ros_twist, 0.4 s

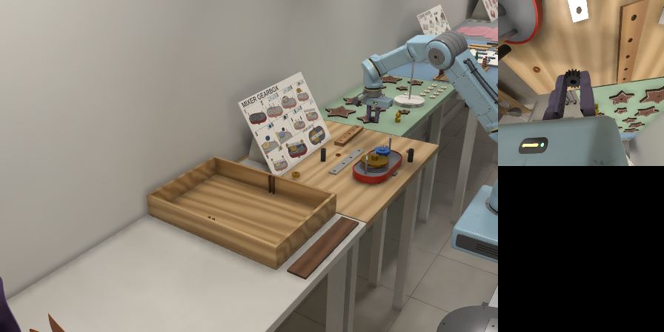R 621 -119 978, 0 0 -100, 100 0 0, 21. Base. Camera -121 1568 1702, 56 -70 -46, -79 -61 -4

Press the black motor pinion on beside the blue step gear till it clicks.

twist: {linear: {x: -0.169, y: 0.150, z: 0.000}, angular: {x: 0.00, y: 0.00, z: 0.00}}
gripper: {position: 0.011}
cmd_vel: {linear: {x: 0.000, y: 0.000}, angular: {z: 0.000}}
